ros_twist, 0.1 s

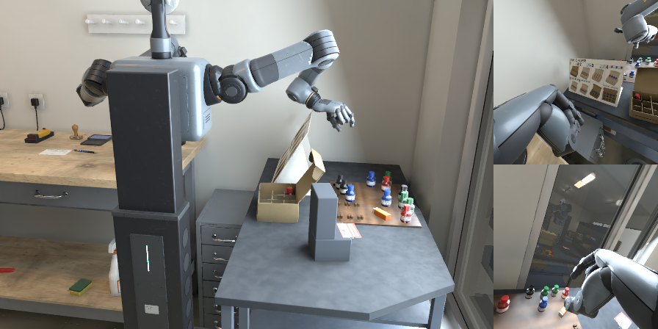R 347 -591 306, 6 -49 -87, -53 -75 39, 21, tips 17 20 123, 26 72 125, 6 44 74, -13 40 67. L 421 -19 395, -26 -19 -95, -78 62 9, 0, tips 24 -44 80, 23 -47 124, 6 -44 75, -13 -40 67. Base. Camera -1327 -502 723, 93 16 -33, 17 -99 0

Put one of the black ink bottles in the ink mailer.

right_twist: {linear: {x: 0.095, y: -0.239, z: -0.162}, angular: {x: -0.15, y: 0.50, z: 0.39}}
right_gripper: {position: 0.021}
right_thumb: {thumb_x: 0.000, thumb_y: 0.000, thumb_z: 0.000}
right_index: {index_x: 0.000, index_y: 0.000, index_z: 0.000}
right_middle: {middle_x: 0.000, middle_y: 0.000, middle_z: 0.000}
right_ring: {ring_x: 0.000, ring_y: 0.000, ring_z: 0.000}
left_twist: {linear: {x: 0.000, y: 0.000, z: 0.000}, angular: {x: 0.00, y: 0.00, z: 0.00}}
left_gripper: {position: 0.000}
left_thumb: {thumb_x: 0.000, thumb_y: 0.000, thumb_z: 0.000}
left_index: {index_x: 0.000, index_y: 0.000, index_z: 0.000}
left_middle: {middle_x: 0.000, middle_y: 0.000, middle_z: 0.000}
left_ring: {ring_x: 0.000, ring_y: 0.000, ring_z: 0.000}
cmd_vel: {linear: {x: 0.000, y: 0.000}, angular: {z: 0.00}}
